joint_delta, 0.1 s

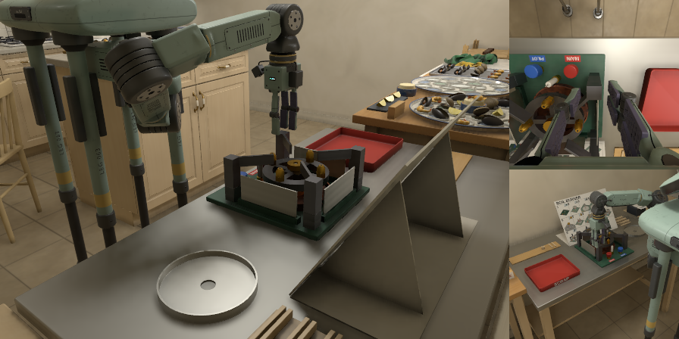R joints 46 115 -63 121 -55 98 -99, 537 138 142, 0 0 -100, -5 100 0, 44. Torso joints 554. Base. Camera 1114 -643 445, -60 70 -40, 76 64 -2

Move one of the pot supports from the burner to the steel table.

R502486477525477478506500 B500500500
